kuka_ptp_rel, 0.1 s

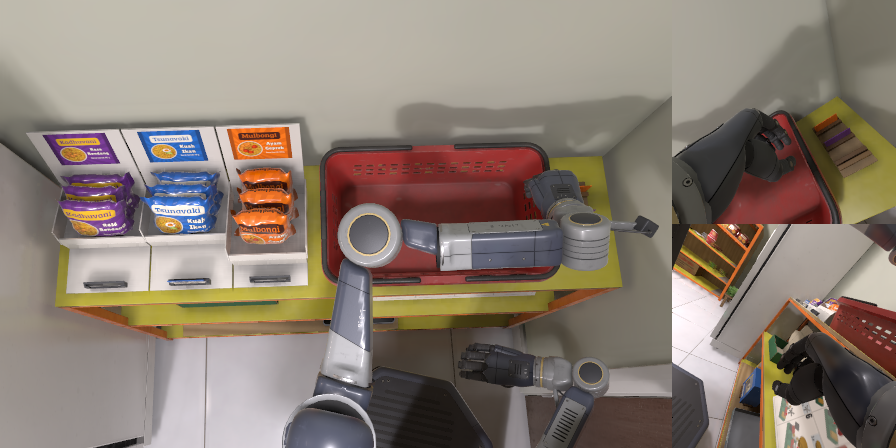R joints 39 -17 -19 105 59 -112 -101, 248 -55 726, -3 50 -87, -6 86 50, 18, tips 15 30 124, 21 63 125, 4 63 126, -13 64 121, -28 66 109. L joints -4 102 -85 72 63 -91 88, 543 -96 1011, 2 -10 -99, -98 -21 0, 18, tips 15 -31 124, 21 -63 125, 4 -63 125, -12 -64 122, -27 -66 109. Torso joints 496. Base. Camera 149 215 2061, 26 5 -96, 21 -98 0

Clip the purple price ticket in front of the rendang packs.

R: PTP_REL {A1 0.01, A2 0.03, A3 -0.04, A4 0.21, A5 0.09, A6 -0.11, A7 0.25}
R: GRIP(17.6)
L: PTP_REL {A1 -3.65, A2 -0.51, A3 -1.62, A4 -5.21, A5 0.14, A6 2.45, A7 -1.31}
L: GRIP(18.1)
SET_torso({t1 -1.3})
